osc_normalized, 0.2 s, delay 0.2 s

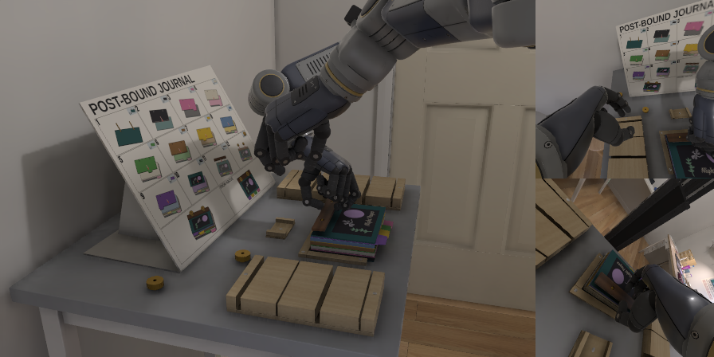R 445 -6 44, -2 23 -97, -100 3 3, 8, tips 17 30 107, 18 63 107, 6 44 68, -10 41 60, -22 40 55. L 460 162 191, 9 -33 -94, -95 -30 1, 26, tips 15 -26 124, 24 -67 125, 7 -67 126, -10 -41 66, -22 -39 60. Base. Camera 281 813 414, 30 -89 -34, -95 -31 -3

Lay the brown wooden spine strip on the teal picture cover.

[0.000, -0.002, -0.010, 0.000, 0.000, 0.000, 0.90, 0.000, 0.000, 0.000, 0.000, 0.000, 0.000, 0.000, 0.000, 0.000, 0.000, 0.000, 0.000, 0.000, 0.000, 0.000, 0.000, 0.000, 0.000, 0.000, 0.000, 0.000, 0.45, 0.000, 0.000, 0.000, 0.000, 0.000, 0.000, 0.000, 0.000, 0.000, 0.000, 0.000, 0.000, 0.000, 0.000, 0.000, 0.000, 0.000, 0.000]
